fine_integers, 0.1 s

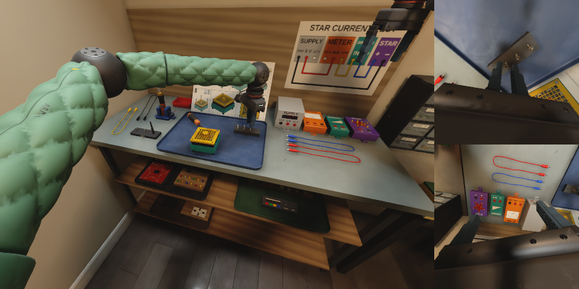R 672 -586 1146, 0 0 -100, 0 100 0, 110. L 784 -236 868, 0 0 -100, 97 25 0, 18. Camera 147 -16 1260, 78 -8 -62, -11 -99 0
67172,-58645,114621,7,-31397,-19,11000,78403,-23599,86831,-19218,-24774,3,1798

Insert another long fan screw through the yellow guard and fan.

67182,-58641,114614,5,-31387,-25,11000,78547,-24120,86755,-17841,-25864,-45,1798
